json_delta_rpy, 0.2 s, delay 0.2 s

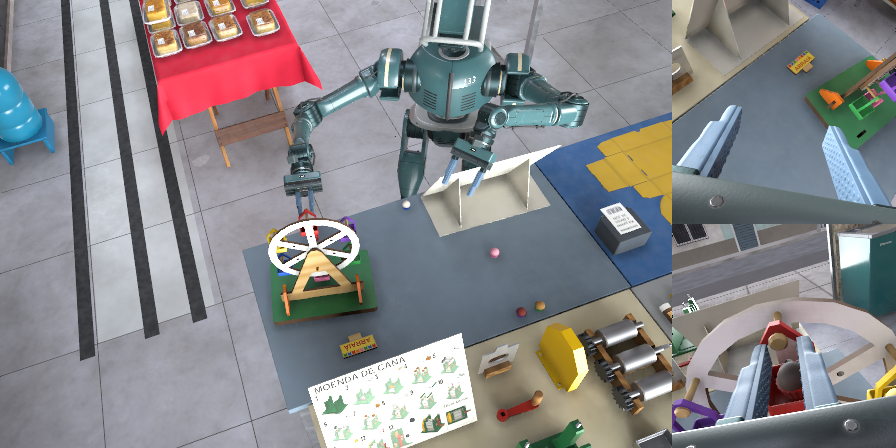R 696 -372 360, 95 29 -14, 29 -96 0, 22. L 608 51 424, 65 -34 -68, -46 -89 0, 68. Base. Camera 1666 19 1631, -58 -18 -79, -19 98 -9

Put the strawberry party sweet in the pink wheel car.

{"right": {"position": {"x": -13.6, "y": -3.2, "z": -0.9}, "grip": 0.46}}
